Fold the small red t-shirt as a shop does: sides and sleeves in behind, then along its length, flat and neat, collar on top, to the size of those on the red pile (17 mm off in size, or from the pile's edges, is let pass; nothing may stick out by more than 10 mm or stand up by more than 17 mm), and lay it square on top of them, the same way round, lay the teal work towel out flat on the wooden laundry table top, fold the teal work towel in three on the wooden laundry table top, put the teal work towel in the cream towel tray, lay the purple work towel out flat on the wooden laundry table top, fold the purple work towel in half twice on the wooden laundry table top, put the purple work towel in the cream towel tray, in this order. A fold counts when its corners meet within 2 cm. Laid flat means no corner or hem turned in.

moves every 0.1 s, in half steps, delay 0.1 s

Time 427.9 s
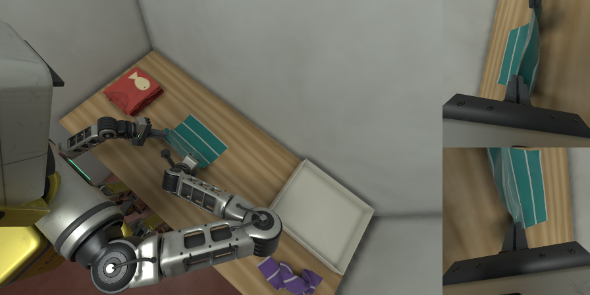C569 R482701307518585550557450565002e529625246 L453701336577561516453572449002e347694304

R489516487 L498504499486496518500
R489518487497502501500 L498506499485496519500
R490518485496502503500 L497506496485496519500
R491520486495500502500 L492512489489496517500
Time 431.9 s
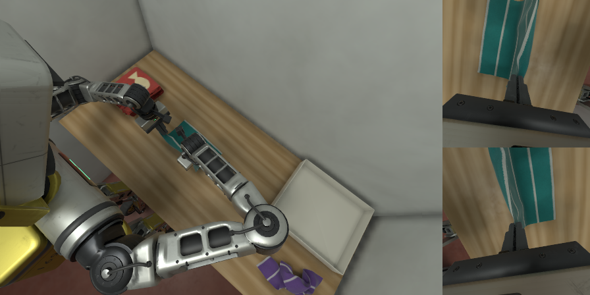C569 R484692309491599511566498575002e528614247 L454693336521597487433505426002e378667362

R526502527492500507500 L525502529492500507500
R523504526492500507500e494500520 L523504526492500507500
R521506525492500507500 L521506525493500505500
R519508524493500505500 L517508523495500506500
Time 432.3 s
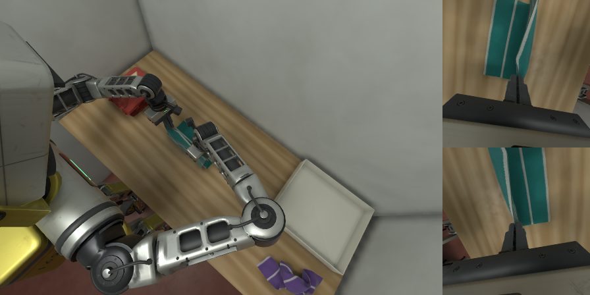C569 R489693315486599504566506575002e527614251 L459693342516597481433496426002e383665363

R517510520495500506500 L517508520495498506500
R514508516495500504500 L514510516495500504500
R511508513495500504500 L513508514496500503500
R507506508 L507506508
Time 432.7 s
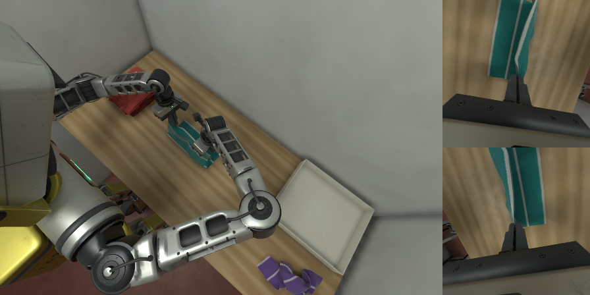C569 R493694318482598500566512574002e526617255 L463695346512597477433491426002e387664363

hold
L500500500500500500500
hold
hold
hold
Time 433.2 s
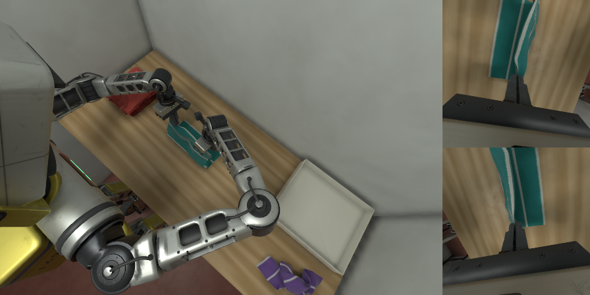C569 R493695319481598499566513574002e526617256 L463696347511597477433490426002e388664363

R505504503497500501500 L504504505499500502500
R511510508496500503500 L509510509496500503500
R513514514495500504500 L514514512495500504500
R513516514495500504500 L516516513495500506500
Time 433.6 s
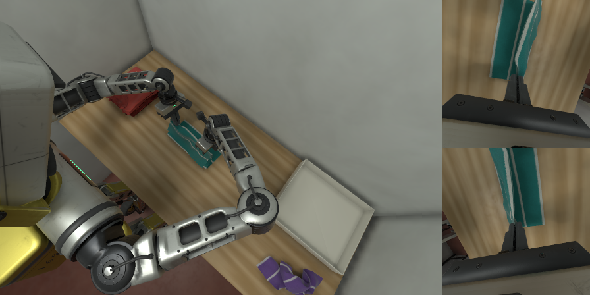C569 R495697321480598497565515574002e526618257 L465697348510596475434488426002e389663363

R516518513495500506500 L515520515493500505500
R518522514493500505500 L515524515493500505500
R517526516492500507500 L517526516492500507500
R517530516492500507500 L517528516492500507500
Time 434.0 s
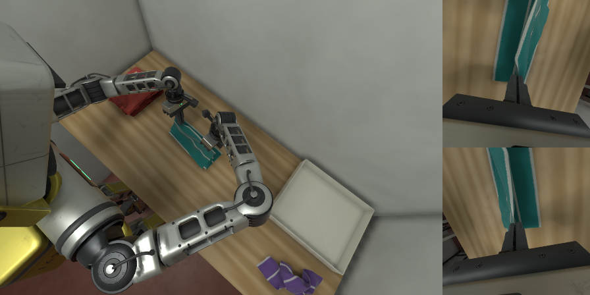C569 R498701324476597492565522573002e524622261 L468702351506595470434481427002e394663361

R515530515492500507500 L516530513492500507500
R514530512492500507500 L514532512492500507500
R513532509492500507500 L512530511494500508500
R509532509492500507500 L509530509494500508500
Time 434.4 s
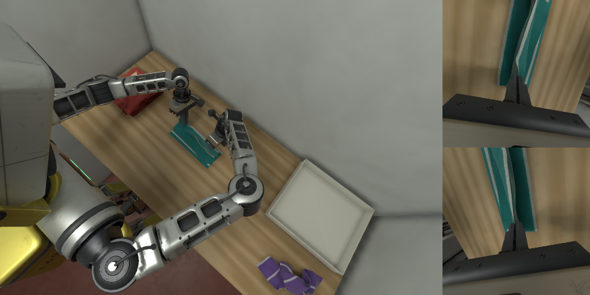C569 R502708326470594486563530571002e522628266 L471708354500593463436472429002e400662359

R505528507493500505500 L508528506492500507500
R506526505495500506500 L504526505492498507500
R505522503495500506500 L504522502495498506500
R502518501495500504500 L504518502495500504500
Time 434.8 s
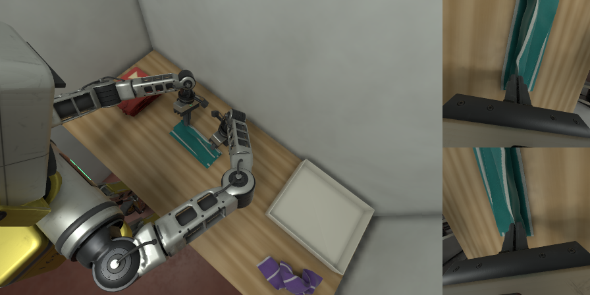C569 R503713328466592482562537570002e518634272 L473714355496591458437465430002e407660356

R500510500496500503500 L502510501
hold
hold
hold
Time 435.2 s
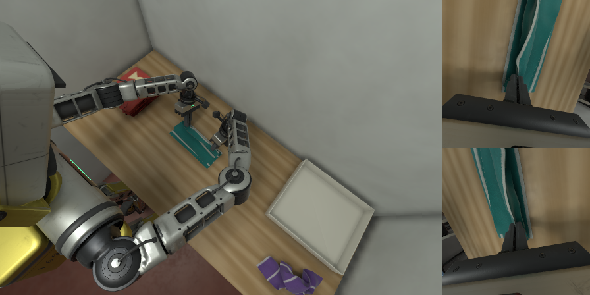C569 R503716328464591479561540569002e516637274 L473716356494590457438462431002e409660355

hold
hold
hold
R503500499
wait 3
R498492499501500498500 L498490499503500499500
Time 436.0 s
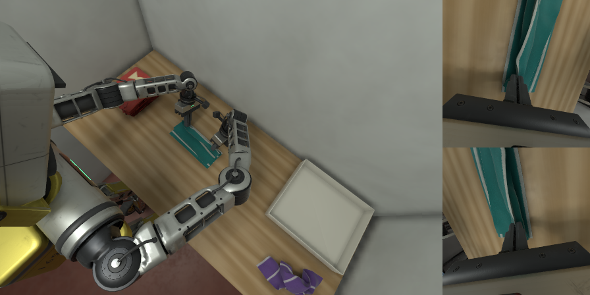C569 R504715328464591479561540569002e516637274 L473716356494590457438463431002e409660355

R496482495505500496500 L497480496505500496500
R492474494507500495500 L492474494505500494500
R491470491507500495500 L491472491508500493500
R489468490508500493500 L488470489508500493500
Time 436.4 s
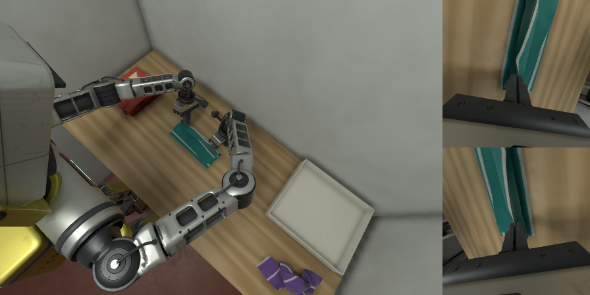C569 R503712327466592482562536570002e519634270 L472713355496591459437466430002e405661357

R487466486509500491500 L485468485508500493500
R484466483509500491500e518458471 L483466484509500491500
R482468479512500490500e518460466 L481466481512500490500e462510507
R479468475513500489500 L477468474513500489500
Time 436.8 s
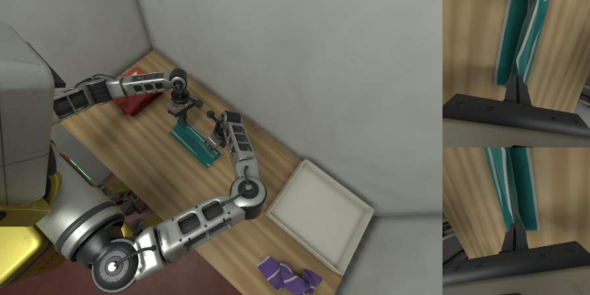C569 R500705324472595488564527572002e523626264 L469705352502594466435476428002e397662360

R475468471513500489500 L475468471513500489500
R473472470513500489500 L471474469511500488500
R469482468513500489500 L470482466511500488500
R469490468512500490500 L472492467511500492500
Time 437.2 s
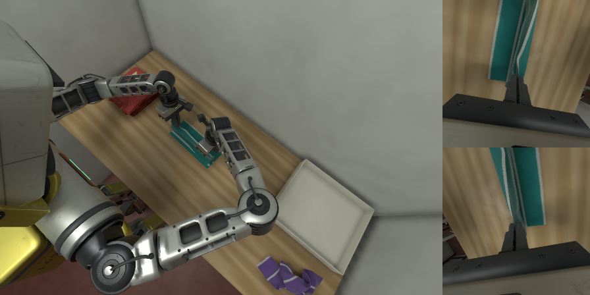C569 R495699319479598497565516574002e526619255 L465699347510596475434487426002e388664362

R472496467508500493500 L473496470510500494500
R474500468508500493500 L473500470508500493500
R475500471508500493500 L473500470506502492500
R475500474505500494500 L476502472505502494500
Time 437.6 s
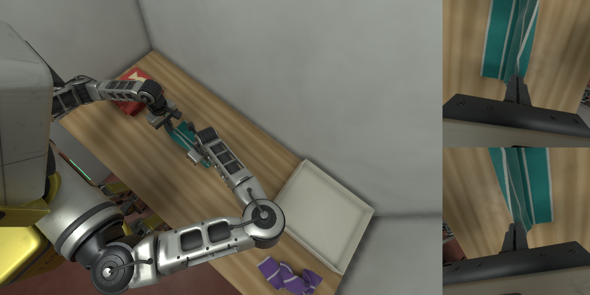C569 R489697312486599505566505575002e528616249 L459698340516597483433498425002e381666362

R479502475505500494500 L479500475505500494500
R482502479505500496500 L482500479506500497500
R484500483504500497500e500492496 L484500483504500497500
R496502495 L496504495500500500500
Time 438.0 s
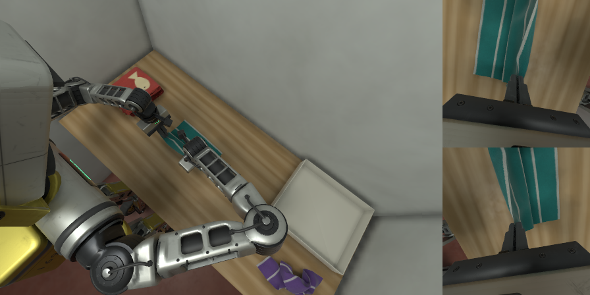C569 R483697306491599511566498575002e528615247 L453698334522597488433506426002e376668362

R505504507497500501500 L505506507496500503500
R513508514493500505500 L513508514495500504500
R517510516495500506500 L517508516495500506500
R518512518495500506500 L519510519493500505500
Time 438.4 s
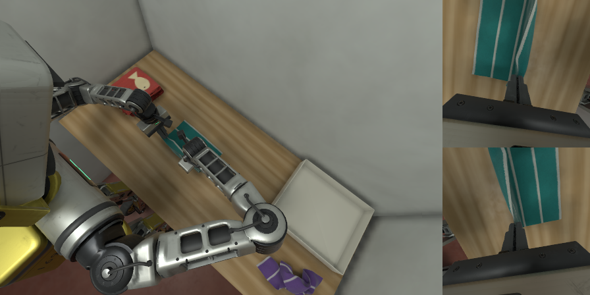C569 R484698306490599509566500575002e528615248 L453699334520597487433504426002e377668361

R518514521492500507500 L521512520492500507500
R520516522491500509500 L520516522491500509500
R522516523491500509500 L520518522491500509500
R522520523491500509500 L522520523491500509500
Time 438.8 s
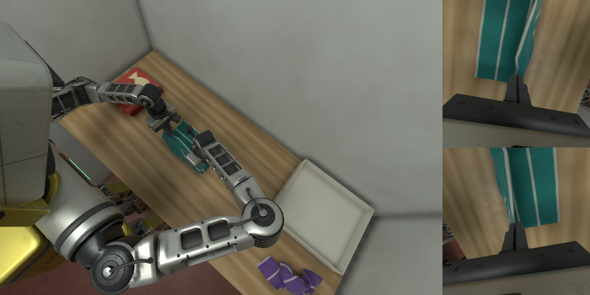C569 R488701311485599503566508575002e528618251 L458702338515597480433495426002e381667361

R522522523488500510500 L522522523488500510500
R520524522488500510500 L520524522488500510500
R518524521490500511500 L520524522488500510500
R518526518490500511500 L517526520488500510500
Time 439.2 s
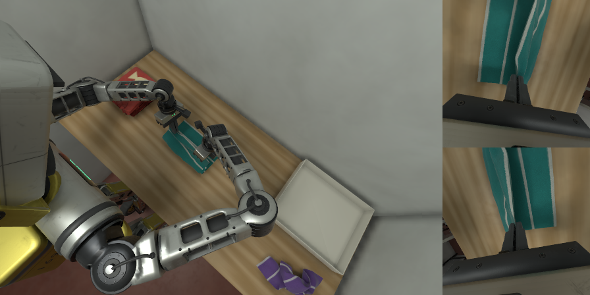C569 R493706316478597495565519573002e526623256 L462706343508596472434484427002e387667361

R516528517487500511500 L516528517488500510500
R516526517488500510500 L514526516490500511500
R514524516489500508500 L514524516490500511500
R513522514488500510500 L513522514490500511500
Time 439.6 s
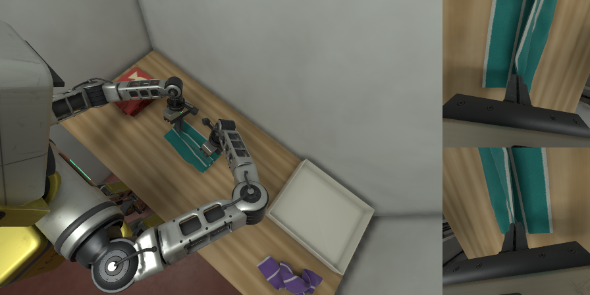C569 R496711319470595487563529572002e523629263 L466712347501593464435474429002e394665359

R511520513490500511500 L511520513490500511500
R511516513491500509500 L511514513491500509500
R509512509493500505500 L509512509492500507500
R504506505496500503500
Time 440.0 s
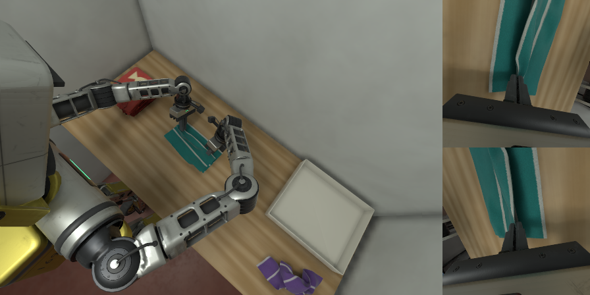C569 R499715322463591480561540569002e519635269 L468716350493590457438463431002e403663356

R502502501 L502502501
hold
hold
hold
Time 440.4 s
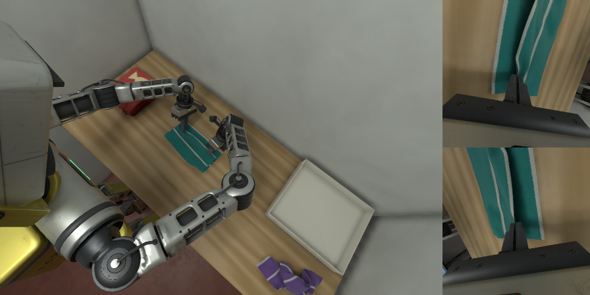C569 R500717323462590478560543568002e518636270 L469717351492589455439460432002e405662356

R503500504497500501500 L501502503499500502500
R506502505496500503500 L503502506496500503500
R507504508495500504500 L507502508496500503500
R509504509495500504500 L509502509495500504500
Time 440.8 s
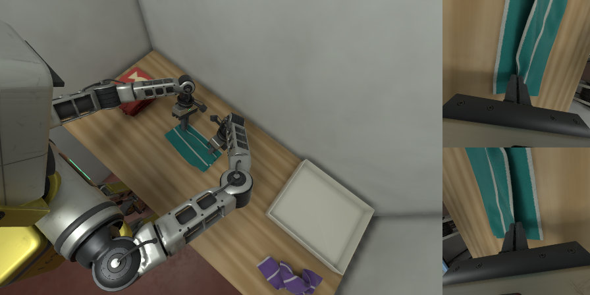C569 R500717324461589476560544567002e517637272 L470717351491588454439458433002e406662355

R510502512495500504500 L511502510495500504500
R510502512496500503500 L511504513
R510502512 L510502512499500502500
R510502512499500502500 L509502509499500502500
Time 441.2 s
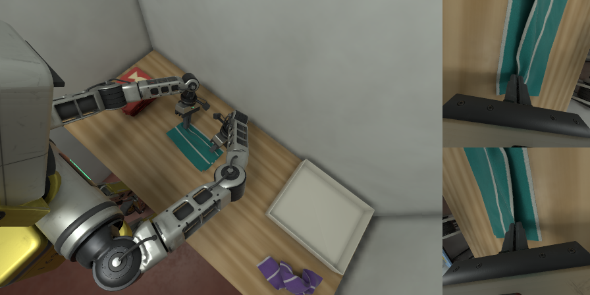C569 R502717326458587473558548566002e513640276 L472718354489587451440455434002e413658353

R509502509 L510502507499500502500
R505502507 L506502505
R503500504498500499500 L503500504
R500500500
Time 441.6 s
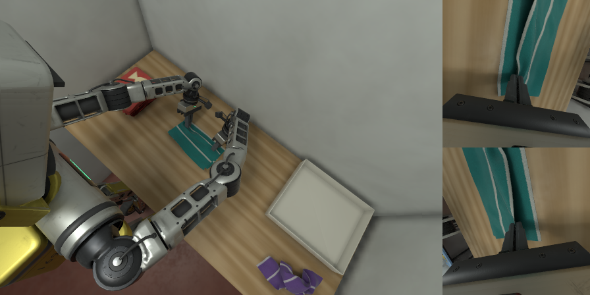C569 R504718328457586473558549565002e510642279 L473718356487586450441453434002e418654350

hold
hold
hold
hold
R498494499503500499500 L498494499501500498500
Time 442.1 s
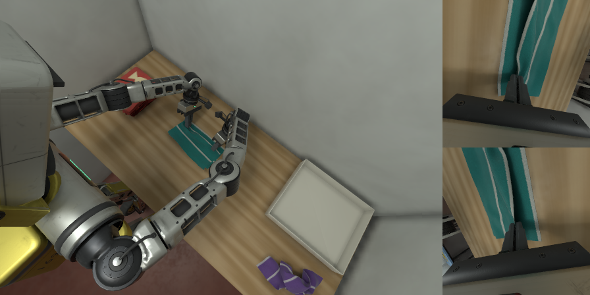C569 R504718328458586472558549565002e510642280 L474718356487586451441454434002e418654350

R499488497504500497500 L497488496502500496500
R497484496505500496500 L496486495505500496500
R496484495505500496500 L495484493505500496500
R496480495507500495500 L495480493505500494500
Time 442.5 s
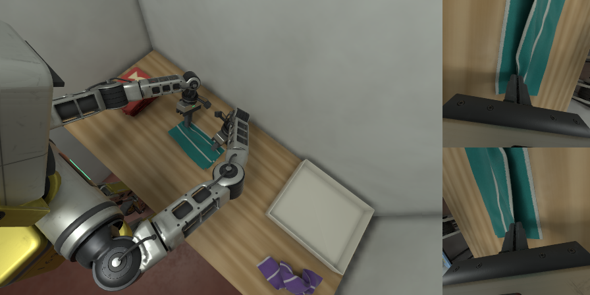C569 R504716328459588474559547566002e513639277 L473716355489587452440456433002e414657353

R497478494507500495500 L495478493505500494500
R497476494508500493500 L493476492507500495500
R495474493508500493500e521466477 L491476491508500493500e468516510
R495470493508500493500 L491472491509500491500
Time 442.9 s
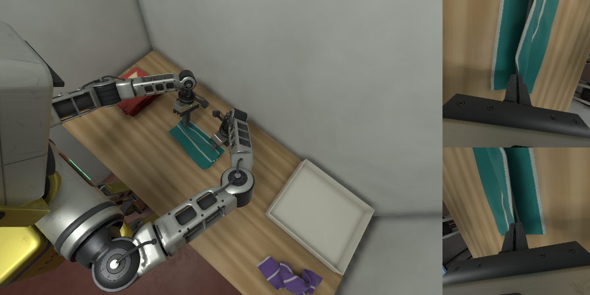C569 R503711326464591479561540569002e518634271 L472712353493590457438462431002e406659357

R495466493509500491500 L491468491509498491500
R495468493509500491500 L494466490509500491500
R497472494508500493500 L496470491508500493500
R500486500 L499486497
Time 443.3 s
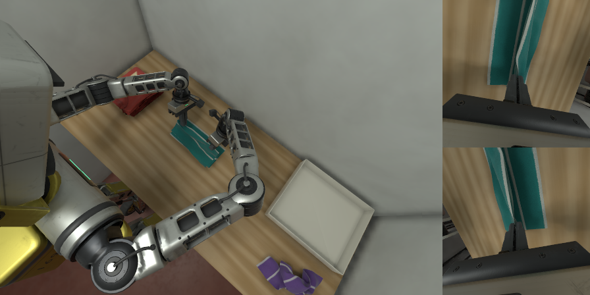C569 R502704325470594486563531571002e522626266 L470705351500593464436472429002e399661359

R507502508499500502500 L504502505497500501500
R512516515495500504500 L512514515494500503500
R517524520495500504500 L518522521495500504500
R517528520495500504500 L518526521495500504500
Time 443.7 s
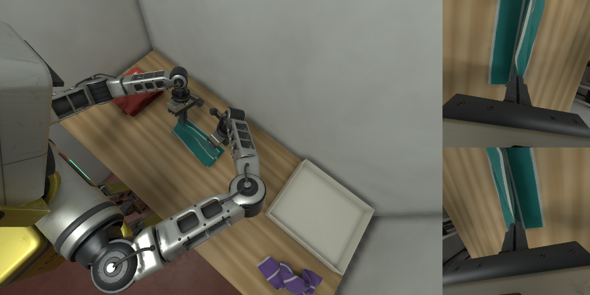C569 R503704326469594486563531571002e522626267 L471704352500593463436472429002e400660359

R515528519495500504500 L516528517495500504500
R512526515495500504500 L512526515495500504500
R508524511495500504500 L510524512495500504500
R505522507496500503500 L507524508495500504500
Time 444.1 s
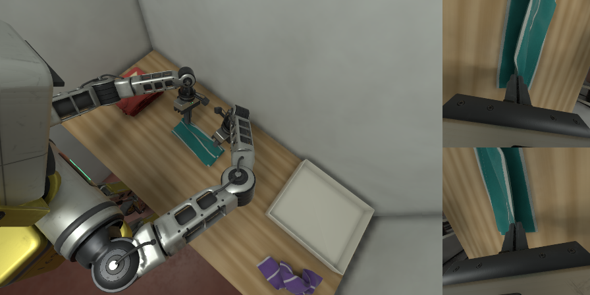C569 R506710330466592482562536570002e517632273 L474710356497592460437467430002e407658357

R503522506496500503500 L505522507496500503500
R504520505496500503500 L503520506496500503500
R503520504496500503500 L503520504
R501518503 L502518501499500502500
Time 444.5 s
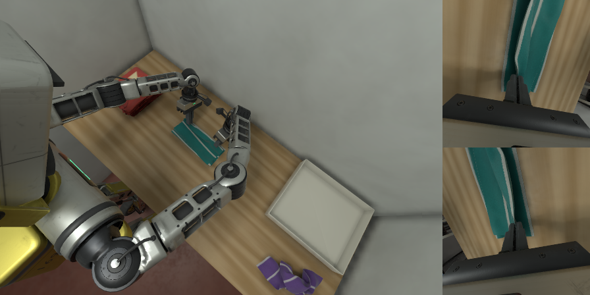C569 R507715332464591480561540569002e513637278 L475715358494590457438463431002e413656354

R499514502497500501500 L501514503499500502500
R502508501 L501508503
hold
hold
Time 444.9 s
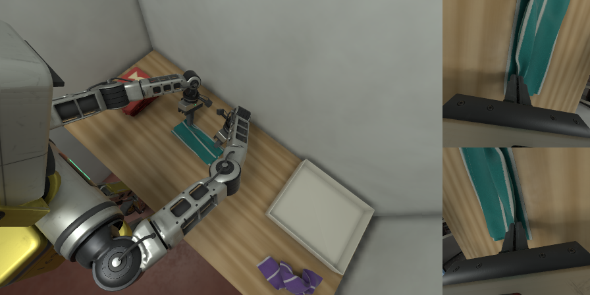C569 R507718332463590478560542568002e510640280 L476718358493589456438461431002e416655352

hold
R502498501500500500510 L500500500499500502507
R502498501500500500514 L502498501500500500514
R503496504503500499500 L504494502
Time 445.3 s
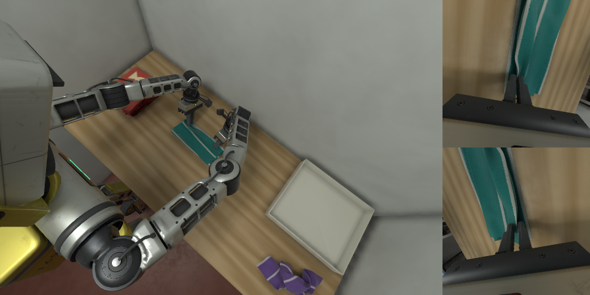C569 R508718332463590478561541568010e510640280 L476718359493589456439461431004e416655351

R503494506504500497500 L504494505504500497500
R505492507505500496500 L505492507505500496500
R505490507507500495500 L505490507507500495500
R507482508509500491500 L506484510509500491500
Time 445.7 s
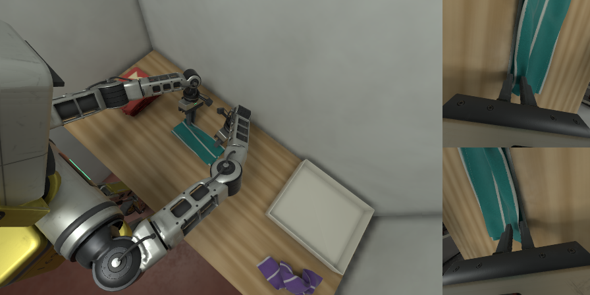C569 R508716333464591480561539569016e511639280 L477717359495590458438464431016e415655352

R508476506513500489500 L507476508513500489503
R508470506513500489500 L505470507513500489503
R505466503513500489500 L503466504514500487500
R495464493515500485500 L494464495515500485500
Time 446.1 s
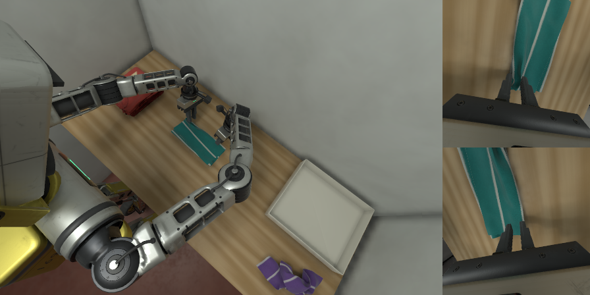C569 R510711335473596489564527572016e516633275 L478711361502594467435476428019e409656357

R486464479517500484500 L482464484516500486500
R480470469516500486500 L475470474516500486500
R477480467515500488500e523458451 L473480470515500485500e445526510
R482490479511500492500 L482490479509500491500e467518503
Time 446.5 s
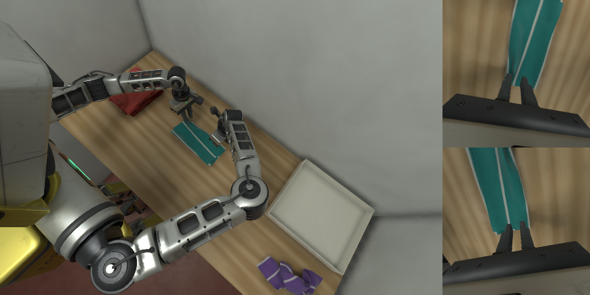C569 R507704330484599501566510574016e523624264 L474704357513597479433493426019e397659362

hold
hold
hold
hold
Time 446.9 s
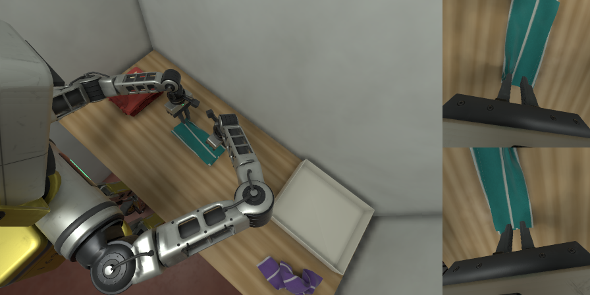C569 R505703328486599505566506575016e524620260 L473703356516597482433497426019e393662362

hold
hold
R498500499
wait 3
R500498500500494500503
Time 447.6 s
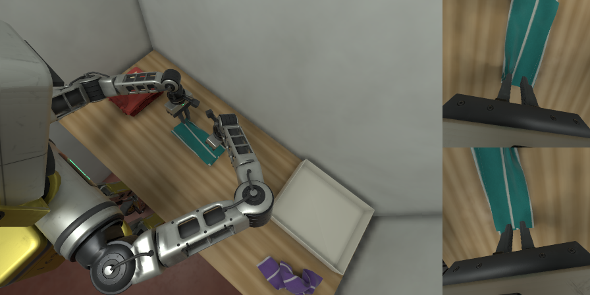C569 R505703328486599505566506575016e524620261 L473703356516597482433497426019e393662362

R501498498501488498500 L502500501502500501503
R501500498501484498500 L503502499504502502500
R502500496501482498500 L503502499504502502500
R500498496501480498500 L502502501504500502503
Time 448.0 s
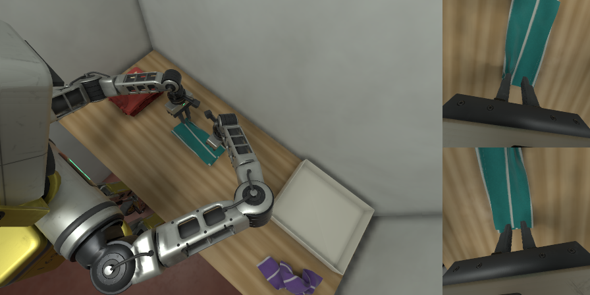C569 R505702328486599504562505579019e524620260 L473703356515597482433497426022e394661362

R500496496503478499500 L502504501505500503505
R501498498503478499503 L503504499505502503500
R502498496502476496500 L504504500503502504503
R500498496502474496500 L504506502503502504500
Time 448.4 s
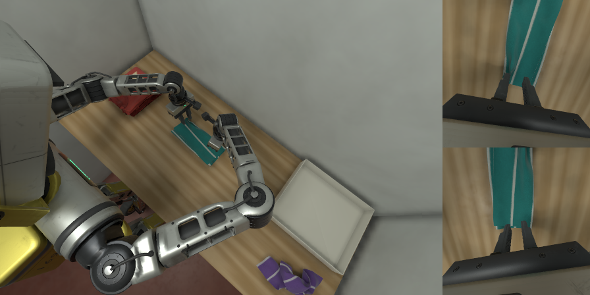C569 R505702327487599503547503588022e525620260 L473704356513598486432498426027e395661362

R501498494504472497500 L502506501505500503503
R501498494503470499500 L503506499505500503500
R502496496503468499503 L503508499505502503500
R502496496504468497500 L502510501505502503500
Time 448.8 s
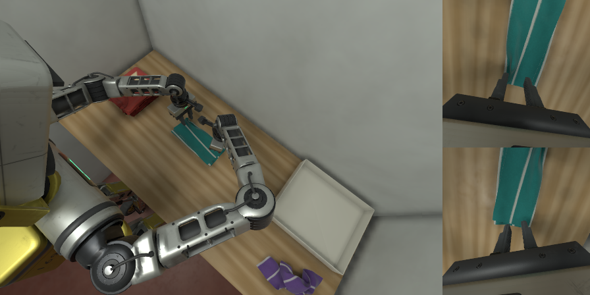C569 R505702326488599503527500596022e525620259 L474705356511599489432499427033e397660361

R501498494504468497500 L502510501504500502504
R501498494502468496500 L503510499503500504500
R501498494502466496503 L502510501503502504500
R502496496504466497500 L502510501504502502500
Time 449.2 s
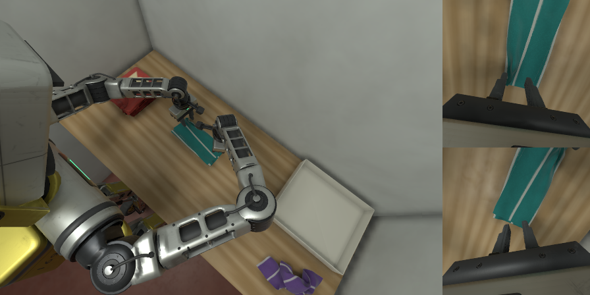C569 R506701325490599502503498600025e525620258 L475708356508599492431499427037e398660360

R503496495504468497500e501494498 L502512501504500502500
R501496494504468497500 L501512498
R501496494504466497503 L500512500502500501500
R500498496504468497500 L500514500504500502500
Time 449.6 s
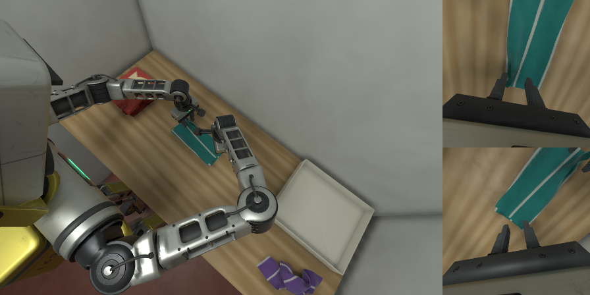C569 R506700324491600503478496597028e526619257 L475710356507600494431500428037e399660360

R502498496504470497500 L500514500
R502498496502470496500 L500514500501500503500
R501496494502470496500 L500516500
R500496496504472497500 L500516500
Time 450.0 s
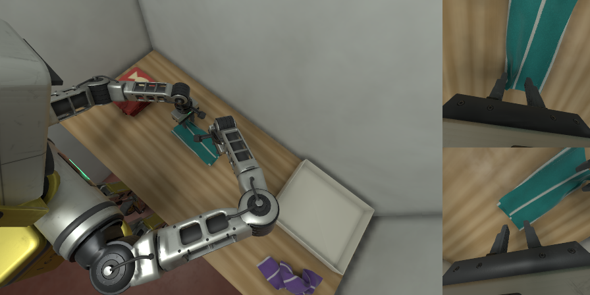C569 R507700323493600503455494589031e526619256 L475713356505600495431500428037e400661359

R502498496503474499503 L498516499502500501500
R502498496501476498500 L500514500
R500498496501478498500 L500514500
R500498496503480499500 L500512500
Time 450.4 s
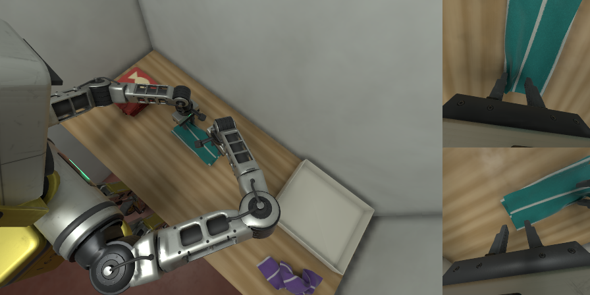C569 R507699322494600504438493578034e527619254 L475716356504600496431500428037e400662358

R500498496503482499500 L500512500
R501500498501484498500 L500510500
R501500498501488498500 L500508500
R501500498501492498500
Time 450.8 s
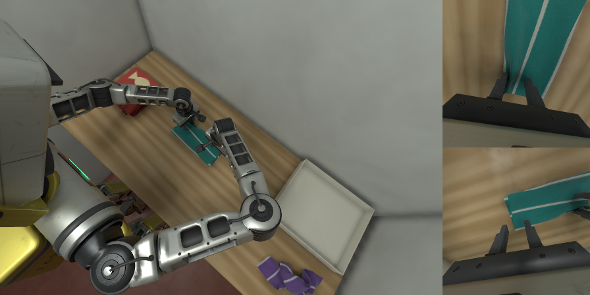C569 R507699321494600504428493569034e527619253 L475719356504600496431500428037e400663357

L500502500
hold
L500500500
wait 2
L500502500
L500506500500500500503
